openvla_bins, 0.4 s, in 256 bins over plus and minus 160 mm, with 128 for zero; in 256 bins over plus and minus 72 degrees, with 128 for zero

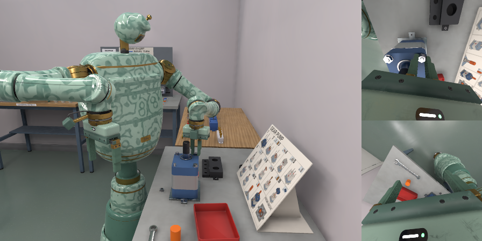R -224 120 750, 0 96 28, -77 -18 61, 110. L 68 142 1145, 0 96 29, 95 10 -31, 17. Base. Camera 621, 0 -96 -28

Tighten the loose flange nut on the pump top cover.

128 128 128 128 128 128 255 128 128 128 128 128 128 75 128 128 128
